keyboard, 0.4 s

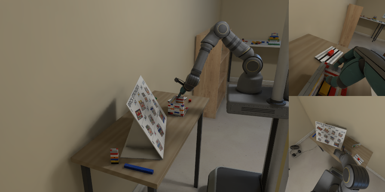R 206 559 1417, -46 85 26, 45 -3 89, 16, tips 13 19 104, 13 60 106, 5 36 62. Base. Camera 654, -1 37 93, 100 3 0

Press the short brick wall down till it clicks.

> f17 s3
